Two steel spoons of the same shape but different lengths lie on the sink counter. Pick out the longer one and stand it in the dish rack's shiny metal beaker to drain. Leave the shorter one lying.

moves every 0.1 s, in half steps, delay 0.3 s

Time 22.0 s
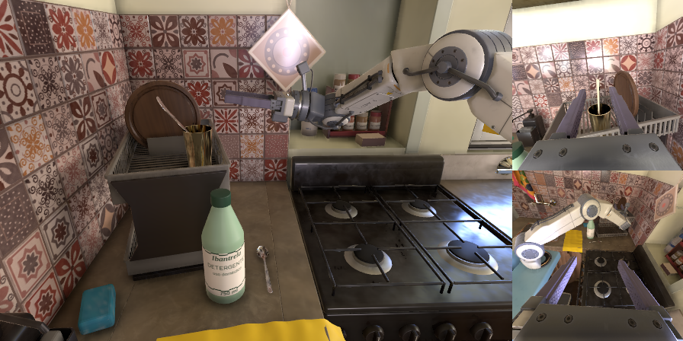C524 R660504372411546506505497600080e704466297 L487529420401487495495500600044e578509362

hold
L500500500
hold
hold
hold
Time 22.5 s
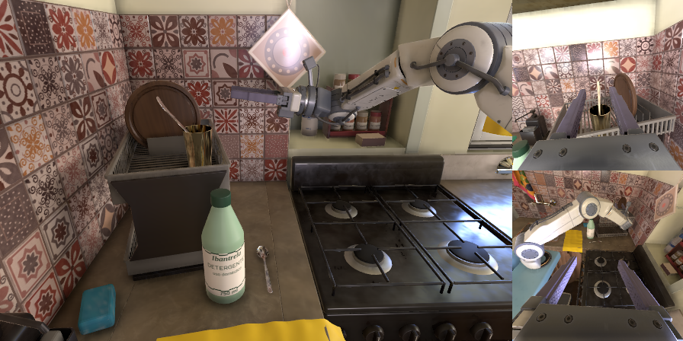C524 R660504372411546506505497600080e704466297 L490527420401487494494500600044e580506362

hold
hold
hold
hold
hold
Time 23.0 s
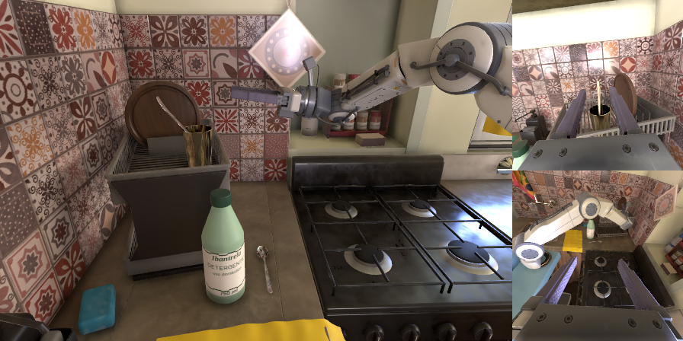C524 R660504372411546506505497600080e704466297 L490527420401487494494500600044e580506362

done
